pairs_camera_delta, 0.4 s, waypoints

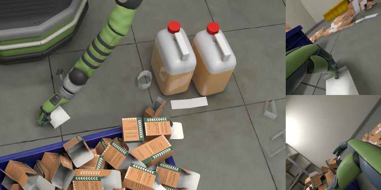R -640 74 1600, 95 27 -14, -30 69 -66, 118, tips 15 -28 141, 23 110 144, 6 110 144. L -381 97 1924, -24 59 77, 69 -46 57, 0, tips 15 -40 145, 23 -52 144, 6 -54 143. Camera 1765, 10 -49 -86

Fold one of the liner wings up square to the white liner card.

R: position x=+0 y=+0 z=+0 rotation rx=-0.1 ry=+0.0 rz=+0.0 | L: position x=+2 y=+1 z=+3 rotation rx=-8.0 ry=-7.5 rz=+3.0 thumb thumb_x=+1 thumb_y=-12 thumb_z=-2 index index_x=-2 index_y=+10 index_z=-5 middle middle_x=-1 middle_y=+3 middle_z=-2
